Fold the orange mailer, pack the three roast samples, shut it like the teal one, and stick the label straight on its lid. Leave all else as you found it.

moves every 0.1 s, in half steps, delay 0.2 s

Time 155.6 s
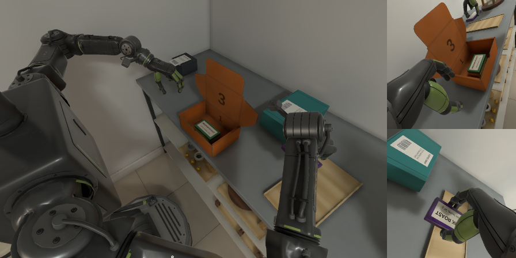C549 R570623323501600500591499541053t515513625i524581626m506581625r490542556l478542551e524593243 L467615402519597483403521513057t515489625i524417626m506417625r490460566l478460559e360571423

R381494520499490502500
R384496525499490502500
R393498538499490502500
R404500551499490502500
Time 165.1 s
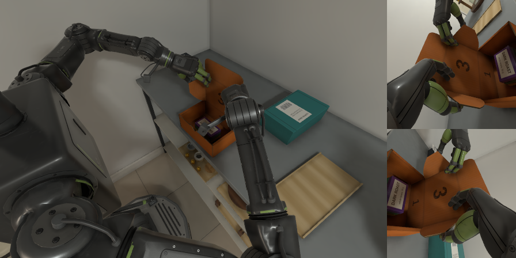C549 R528607360536584540471469591059t514508625i524583625m507582625r490540566l479539560e524595248 L497606399548584525420531551057t515489624i524417626m506417625r490460566l479460559e384568426

R498498499t503502499 L501498498t502498500
hold
Rt502501499
Rt502501500
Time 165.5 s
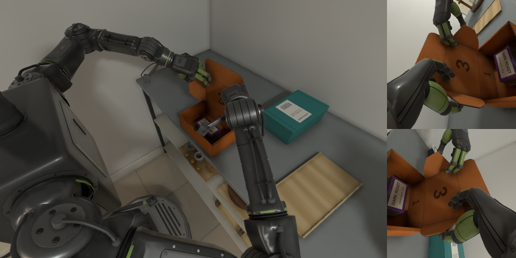C549 R528607360536584540471469591058t515510624i524583625m506583625r490540566l479539560e524595248 L497606399548584525420531551057t515489624i524417626m506417625r490460566l479460559e384568426

R494498498497498497500t500501500i500495500m500496500 L499500496504502501500t500499501i500505500m500505500
R490500499491494494500m500495500 L498500491509508506500
R487500501490490491500i500495500 L497500487512512509500t500499500i500505500m500505500
R487500503488488491500i500495500m500495500 L500500485512512509500t500501500i500505500m500505500
R485500502486488490500i500495500m500495500 L500500485512510509500i500506500m500505500
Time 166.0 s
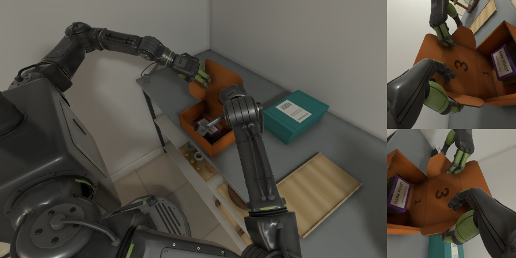C549 R527607360538585538467474591054t515510624i524578625m506580625r490540566l479539560e524594249 L497607398546585526421526556053t515490625i524422626m506422626r490460566l479460559e385567426

R485500500486488490500i500495500m500495500 L500500485511510511500i500506500m500505500
R485498500488488491500i500495500m500495500 L498498485513512512500t501500500i500506500m500505500
R487500501488488491500i500495500m500495500 L498498485514512510500i500506500m500505500
R487500501487490493500i500495500m500495500 L499500487510510509500i500506500m500505500
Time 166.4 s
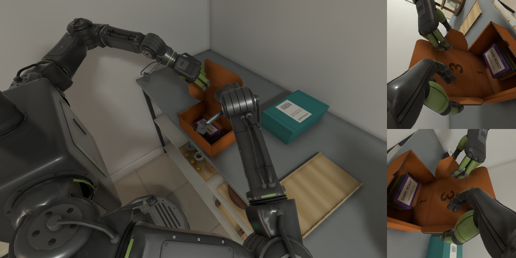C549 R524608361541585533457486589049t515509624i524572625m506574625r490540566l479539560e526591253 L497607396542585530425514564050t514493625i524428626m506427625r490460566l479460559e389564426

R489498501491494495500i500495500m500495500 L498500491507506506500t501499500i500506500m500505500
Ri500495500m500495500 L500498494503504503500i500506500m500506500
Ri500495500m500495500 Li500506500m500506500
Ri500495500m500495500 Li500506500m500506500
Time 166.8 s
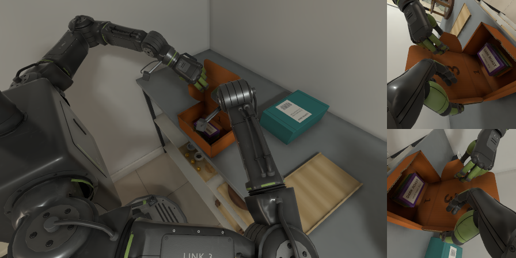C549 R523608361542586529451495587043t515508624i524566625m506568625r490540566l479539560e526589257 L496608394540585534429506570045t515495624i524436626m506434626r490460566l479460559e392561425

Ri500495500m500495500 Li500507500m500506500
Ri500495500m500495500 Li500507500m500506500
Ri500495500m500495500 L498498499i500507499m500506499
Ri500494500m500495500 Lm500506499
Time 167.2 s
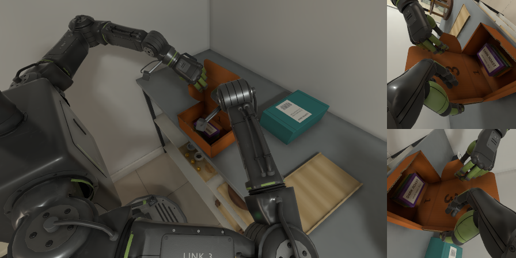C549 R523608361542586529451495587037t515508624i524560626m506561625r490540566l479539560e526589257 L496607394540586533429505570038t515495624i524444626m506441626r490460566l479460559e393561425

Ri500494500m500495500 Lt500496500m500503500
Ri500494500m500495500 Lt500488500i499504499m500502499r500500499
Rm500495500 Lt501477498i498508497m499506496r500500497l500500498
Rt500512500i499497498m500498498 Lt502467495i496513494m499511493l501500497
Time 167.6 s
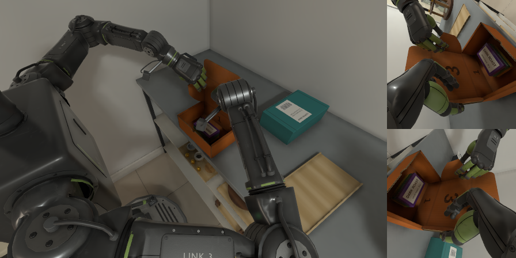C549 R523608361542586529451495587031t515509624i524553626m506555625r490540566l479539560e526589257 L496607394540586533429505570031t515494624i524449625m506447625r490460566l479460559e393561425

Rt501525498i498492496m500494496r500500497l500500498 Lt502469493i497511494m499510493r500500497
Rt502535493i497488493m499490493l501500497 Lt502473492i497510496m499512496r500500497l501499498
Rt503532492i497489495m499490494r500500497 Li497510496m499510498r500500497l500500498
R498498499501498498500t502525491i497491496m499488495r500500497l501501497 Lt502478492r500500497l500500498
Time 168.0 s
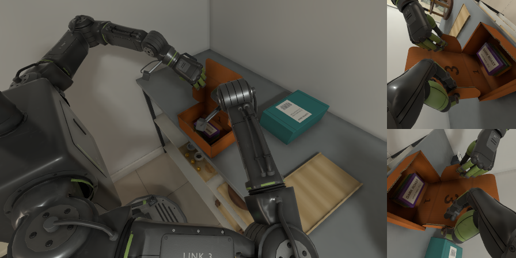C549 R523608361542586529451495587011t515521624i522546623m506549623r490540565l479539559e526589257 L496608394539586533429505570000t516471623i522459621m505457619r490460563l479460557e393561425

Rt502522492i495489495m499491497r500500497 Lt503473490m499509496r500500497l500500498
R499498498500500500500t502523492m499489497r500500497l500500498 Lt503472490l500499498
R499498498t503525490m499489495r500500497l500500498 Lr500499497l500499498
Rt503528490i496490495m498490495l500500498 Ll500499498
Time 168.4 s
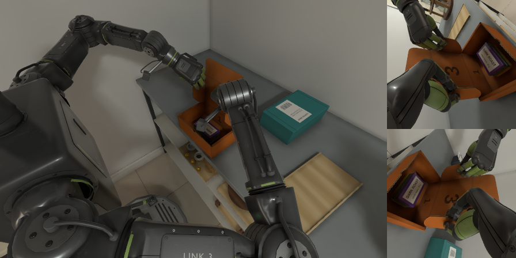C549 R523608361543586529451495587000t516530623i522542622m506543621r490540561l479540555e526589257 L496607394540586533429505570000t516472623i521460622m505459622r490460559l479460554e393561425

Rt503529489i496491495r500501497l500501498
Lm499509494r499499499l500499498
hold
R491504494505500495500m498489493r499501499l500501499 L492504492505498495500
R479512484513500483500 L482512481513498483500r500498499
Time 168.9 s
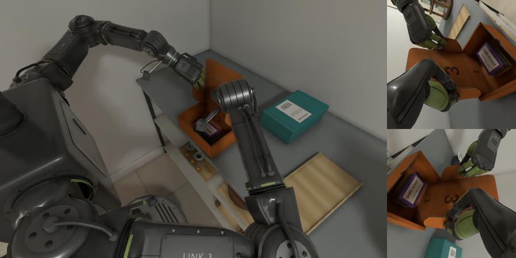C549 R523608361543586529451495587000t515530623i522542622m506543623r490541558l479540552e526589257 L496607394540585534429505570000t516472623i521460622m505459622r490459557l478459551e393561425

R471520478519502474500 L472518472519500474500
R469526475524502473500r500501499l500501499 L468524471522502473500
R471530476524500471500 L470528473522502471500
R473536476524500471500 L472532474523500469500
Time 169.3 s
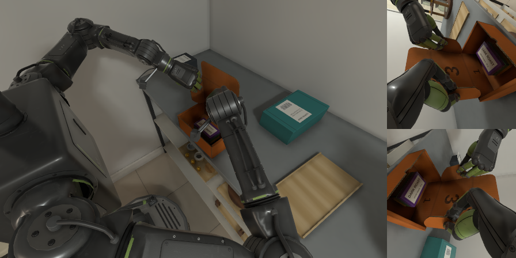C549 R519610359552577536450493587000t515530623i522542622m506542622r490542557l478541552e525592252 L493609391548577541429506570000t516472623i521460622m505459622r490457556l478458550e389565426

R475538479524500471500 L473534476523500469500
R478542480524500471500 L477536479522500471500m499510494e479572494
R482544483524500471500 L478538482524500471500e482568491
R483546485524500471500 L482542483525500469500e483572487
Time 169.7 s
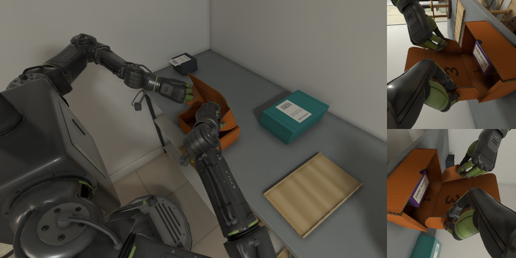C549 R514616354567556548448489585000t515530623i522542622m506542622r490542556l478542551e520603242 L488615387564556553432510572000t516472623i521460622m505459621r490457556l478458550e383579426

R487548486526502472500 L483542485523500469500
R489548489527502470500 L485544486523500469500
R492540492519500476500 L490534489519500476500
R495522495t505528489m498488492r500501500 L495516495
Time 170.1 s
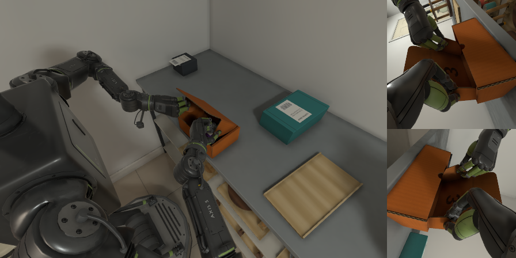C549 R510624351577531556445485582000t515530623i522542622m506542622r490542556l478542551e509618233 L484623384573530561434512574000t516472623i521460622m505460622r490457556l478458550e379594424

Lm498510493
hold
L501498498500500500500
Rt502515496i498495498m499494496 Lt502486497i498504498m499505497
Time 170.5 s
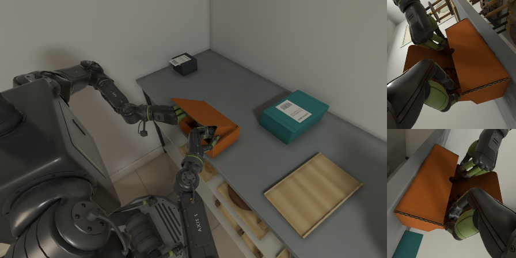C549 R509628350579517559443485581000t515530623i522542622m506542622r490543556l478542551e501626229 L483627383576517563435513575000t516472623i521460622m505460622r490457556l478458550e378602421

Rt499500500i500499500m500499500 L498496499t500499500i500499500m500500501
Rt500498500i500502501m500502500 L498496499t500502500i501498501m500498500
Rt501497499i501504501m500504500 Lt500503499i502496501m500496500
Rt502493500i501516501m501518502r500499502l500499501 Lt500507499i502485502m501483501r500501502l500501501
Rt502480500i503532503m501532503r500500504l501498505 Lt500519499i503467504m500469503r500504504l501502505
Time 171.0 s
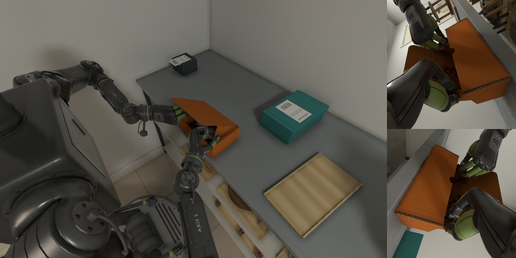C549 R509628350579517558443485581001t513527624i522542622m506543623r490543556l478542551e500626229 L483627383576517563435513575001t515475624i520460622m506459622r490457556l478458550e378601421

Rt501477500i503537502m500533502r500499505l500499503 Lt500524500i503465503m500468503r500501505l500502504
Rt500488501i500524501r500499503l501498506 Lt500513501i501477501r500501503l501501506
Rt499501500i499512499m500511500r500497504 Lt500499501i500486500m500487501r500499504
Rr500498504 Lt500492500i500493499l501501504
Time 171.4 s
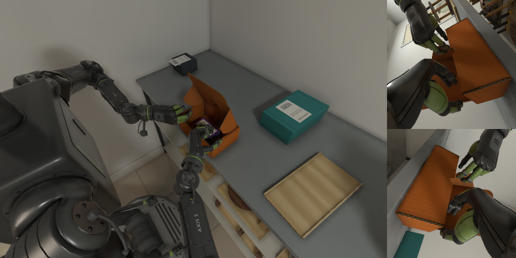C549 R509628350579518558444485581047t516510624i525570626m507572625r490542560l478540554e500626229 L483627383576517563435513575046t515492624i523431626m506431625r490460559l478460554e378601421

R496494493t500504500r500499504l500500502 L491496495500504500500t500493500r500499503l500500502
R489490480501498498500 L477490492500508500500r500500502
R485486465499496502500 L463486492498510501500l500500501
R486482453498496508500 L452482495495514505500m500499500r500501501
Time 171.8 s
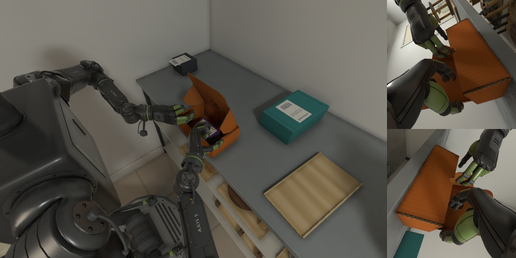C549 R509628350579518558444485581057t515510624i524582625m507583625r490540564l479539559e500626229 L482627382577517562436513576058t515491624i524418625m506418626r490459563l479461559e377601421

R503482443495498517500 L445484512485512510500r500501501
R527488439489498532500 L446488539473508518500
R546494436487500542500 L447492558464506526500
R554496436486500546500 L447496567459506529500r500500501
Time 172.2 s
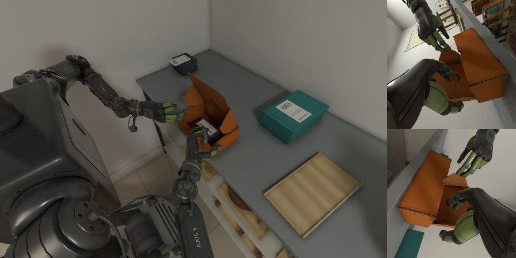C549 R507625340576524560443482580057t515510624i524582625m507583625r490540566l478539559e501618219 L473624382581524554442515580057t515489624i524417625m506417626r490459565l478461560e363593421

R544496450488500538500 L459498553467504522500
R523494477 L481498524484500512500
R505498495499502504500 L497498505
L500500500500500500500
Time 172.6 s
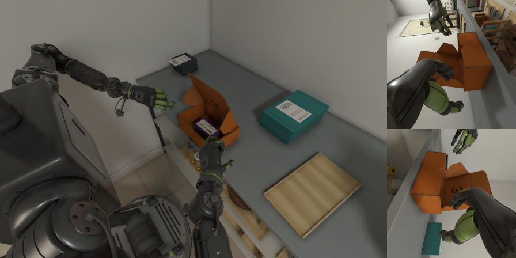C549 R516625327564552557449473582057t515510624i524582625m507583625r490540566l478539559e504595207 L462624394576551541442526577057t515489624i524417625m506417626r490460566l478461560e345579416

hold
hold
hold
hold
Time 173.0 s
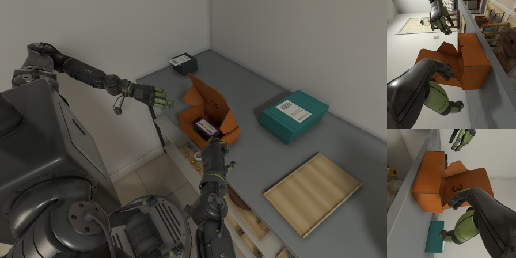C549 R517625327564553556450473582057t515510624i524582625m507583625r490540566l478539559e504594206 L461624395575553540441526576057t515489624i524417625m506417626r490460566l478461560e344578416

hold
L502500499
hold
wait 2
R498482508502504509500t500511500i500495500m500490500 L504496507492498506500
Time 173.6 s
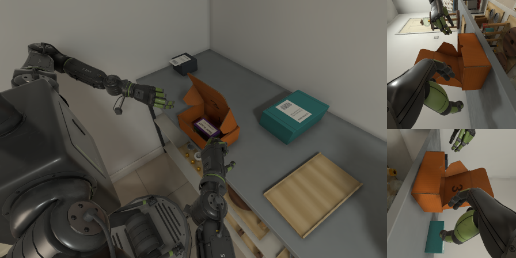C549 R516625327564553556450473582057t515510624i524582625m507583625r490540566l478539559e504594206 L462624395575553540441526577057t515489624i524417625m506417626r490460566l478461560e344578416

R495466517503506519500 L510492515485494510500
R492460521504508524500t500505500i500495500m500495500 L514490516480494511500
R492460521504508524500t500503500i500495500m500497500 L513492514480494513500
R492458521504508524500 L512492516479492515500
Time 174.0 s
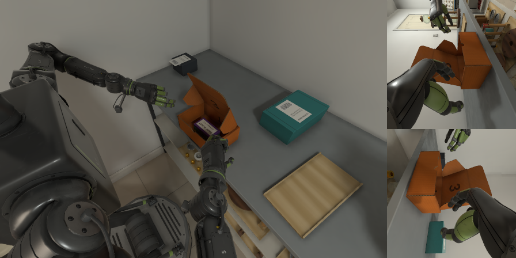C549 R516622328561557555454468583044t515518624i524579625m507576625r490540566l478539559e506594208 L463624396572558538438528574057t515489624i524417625m506417626r490460566l478461560e345578417

R492454521505510526500t500501500i500499500m500499500 L514492516477492517500
R492452523505510526500t500510499i500496500m500495499r500501499l501500499 L514490518475492516500
R492452523505510526500t500503499i500499500m500498499r500501500l501500500e522498533 L514490518475492516500e528462512
R492452523505510528500t501510498i500495499m500495499r500500498l500500499e524498535 L516492519477492517500e532454513
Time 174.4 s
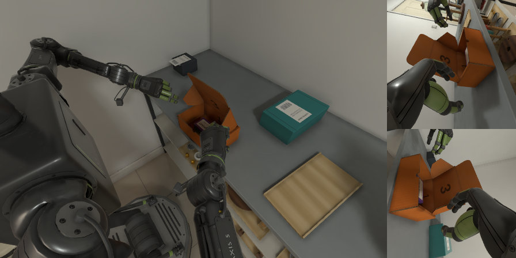C549 R514613333553566553467458585038t515520624i524574625m507573625r490540566l478539559e510595213 L465623400563571531431532566057t515489624i524417625m506417626r490460566l478461560e350574419

R492452523505510528500t500496500i500500501m500502500r500500501l500500501 L515490521477492517500e537452510
R492450523505510528500i500500501m500503501 L515492523475490516500e529464508
R491444527506510531500 L518492525473490518500e531484508
R490440530505512535500 L520494526470490521500e530504510
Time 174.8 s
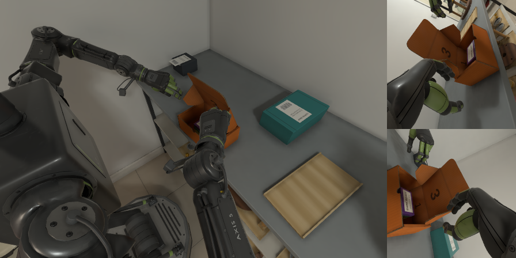C549 R512604338543574552484449585027t516528623i524571625m507569624r490540565l479539559e515595221 L468622403551583520424533556057t515489624i524417625m506417626r490460566l478461560e356565421

R487434534506514539500 L529498531467492522500e544512514
R486428536507516543500 L544508538465494522500e559518518
R479436542508522539500 L559520545468498520500e586520519
R468448549511528530500 L570530548470504519500
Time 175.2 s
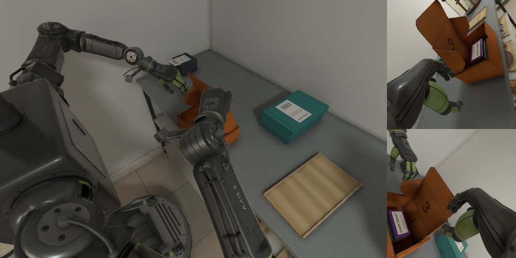C549 R510591345527580553506444582035t515522624i524572626m507573625r490540566l479539560e521595234 L473622409537593504416532543057t515489624i524417625m506417626r490460566l478461560e364564424

R453468560512534518500 L577536537475506516500
R440484569513542507500 L577540521478506511500
R433494573514546502500 L572542494486504507500e587558490
R433500571513546499500 L563540465493500504500e565560488
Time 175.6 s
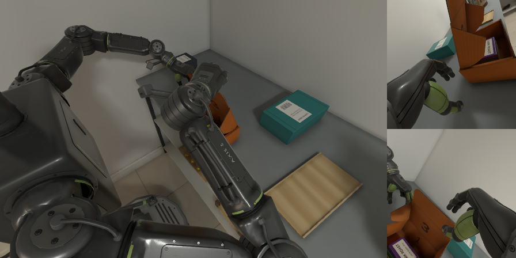C549 R503581357519581555536442573035t515522624i524572626m507573625r490540566l479539560e525594259 L488628417522596481412528538057t515489624i524417625m506417626r490460566l478461560e386570427

R448510556511536499500 L542534449
R468522541507524498500 L521522444500500500500
R493536527504514499500 L505512452
R512544518 L496504470
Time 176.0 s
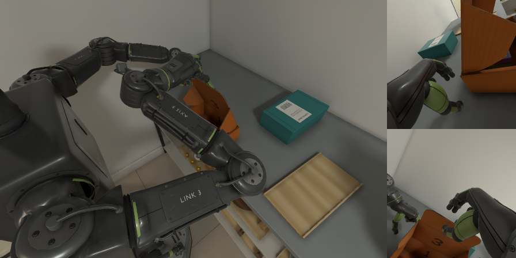C549 R491581373535576554557437553036t515522624i524572626m507573625r490540566l479539560e517593294 L501637412518595473412527538057t515489624i524417625m506417626r490460566l478461560e401581425

R514534508 L493500488
R506514502 L495498495
hold
hold
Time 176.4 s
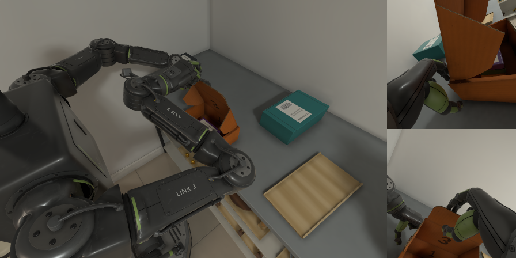C549 R492589377539575553560435548036t515522624i524572626m507573625r490540566l479539560e514598297 L501639405518595473412527538057t515489624i524417625m506417626r490460566l478461560e400581425

hold
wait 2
R502496494 L501496496
hold
hold
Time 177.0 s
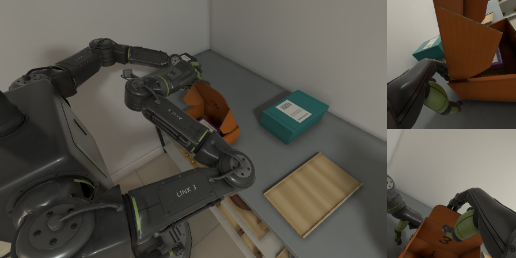C549 R492589378538575554560435548036t515522624i524572626m507573625r490540566l479539560e514598296 L501639405518595473412527538057t515489624i524417625m506417626r490460566l478461560e400581425

hold
Rt500504501i500493500m500495500
hold
Rt500504500i500493499m500495500
Rt500505500i500498499m500495500
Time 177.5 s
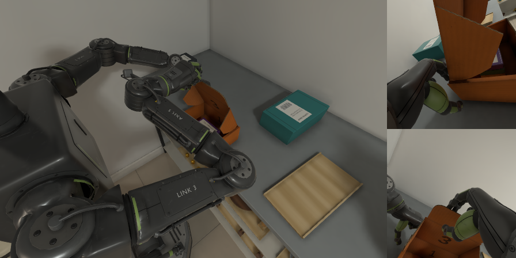C549 R492589377538575554560435548031t515523624i524569626m507570625r490540566l479539560e514598296 L501639405518595473412527538057t515489624i524417625m506417626r490460566l478461560e400581425

Rt500505500m500495500
R497498497m500495500
Rt500505500m500495500
Rt500505500m500500499
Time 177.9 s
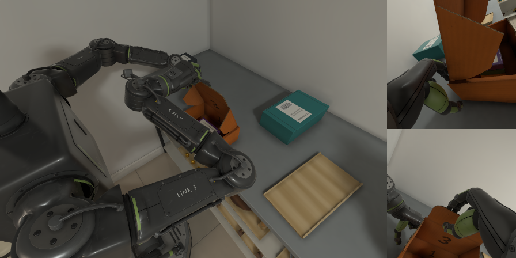C549 R492589377538575554560435548021t515529625i524566625m507565626r490540566l479539560e514598296 L501639405518595473412527538057t515489624i524417625m506417626r490460566l478461560e400581425

Rt500505499i500501500m500501499
Rt500505500
Rt499504500
Rt499503500
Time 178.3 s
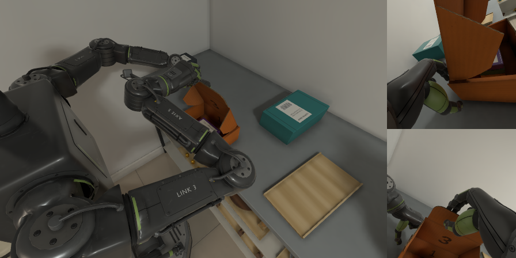C549 R492589377538575553559435548016t516535624i524566625m507565625r490540566l479539560e514598296 L501639405518595473412527538057t515489624i524417625m506417626r490460566l478461560e400581425

Rt500504500
Rt500504500
Rt500504500
Rt500501499
Rt501508496i499496499m499495498r500500499l500500499
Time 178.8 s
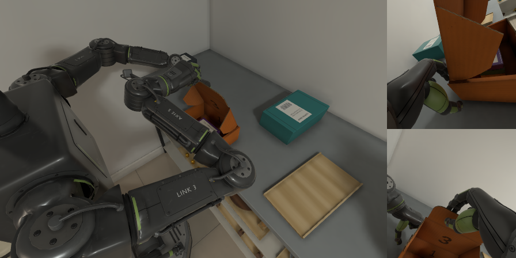C549 R492589377538575554560435548011t515540625i524566625m507565625r490540566l479539560e514598296 L501639405518595473412527538057t515489624i524417625m506417626r490460566l478461560e400581425

Rt502518491i499490497m499490496r500500497l500500497
Rt504527486i498485495m499485494l501500497
Rt503521489r500500497
R501496496i498490497r500500497l501501498
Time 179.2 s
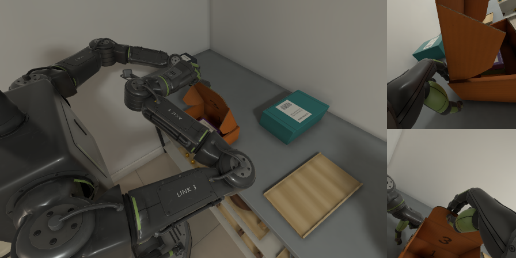C549 R492589377538575554559436548000t516548621i523562624m506561624r490540564l479539558e514598296 L501639405518595473412527538057t515489624i524417625m506417626r490460566l478461560e400581425

Rl500500498
R499496496t503520489i499489496r500500497l500500498
Rm499487494r500500497l500500498
hold
R499496496t503521489r500501497l500501498
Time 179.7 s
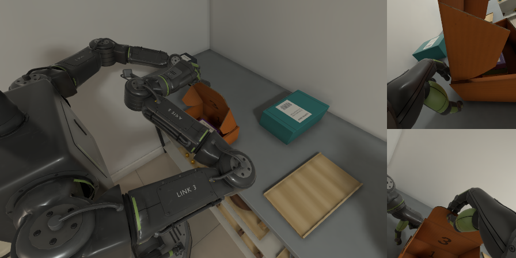C549 R492589377538575553559435548000t516549621i523561624m506561624r490540561l479540555e514598296 L501639405518595473412527538057t515489624i524417625m506417626r490460566l478461560e400581425

hold
R499496496
R497496495r499501499l500501499
R495496495
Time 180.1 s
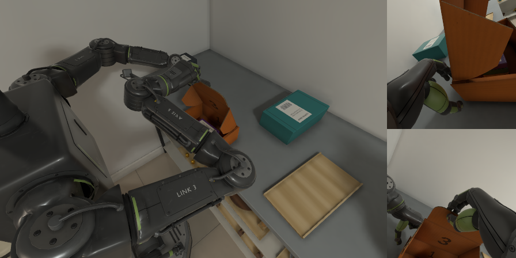C549 R492589377538575554559435548000t516549621i524561624m505561624r491541557l479541552e514598296 L501639405518595473412527538057t515489624i524417625m506417626r490460566l478461560e400581425

R490502491503502497500e500496500
R478512480506502491500r500502499l500501499
R468524471510500486500
R465532468512500485500
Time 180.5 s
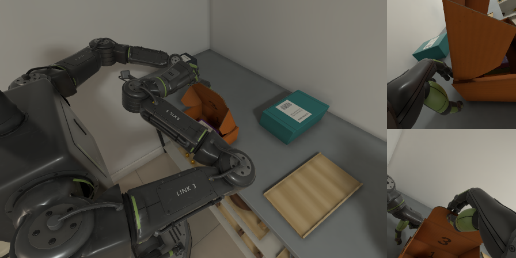C549 R490589376540574554558434546000t516549621i524561624m505561624r490542556l478541552e514597297 L501639405518595473412527538057t515489624i524417625m506417626r490460566l478461560e400581425

R466538470512500487500
R468542473510500486500
R470546473512500485500e486538492
R473550476515500481500e482554483
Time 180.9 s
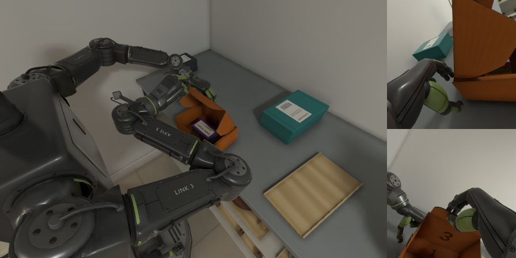C549 R483595370548563561550423540000t516549621i524561624m505562624r490543556l478542551e513601296 L501639405518595473412527538057t515489624i524417625m506417626r490460566l478461560e400581425

R477552479518500478500e481562472
R484554483522500473500e479564461 L499496498
R492556490525500469500e479562453
R501558496521500477500e479556453
